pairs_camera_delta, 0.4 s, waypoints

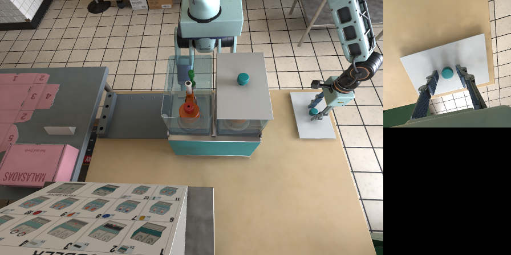R 543 -71 807, 8 40 91, 5 -91 40, 54. Base. Camera 780, -7 -41 -91

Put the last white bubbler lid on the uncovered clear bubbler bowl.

position x=+0 y=+0 z=+0 grip=-54 | base forward=+0 left=+0 turn_left=+0.0
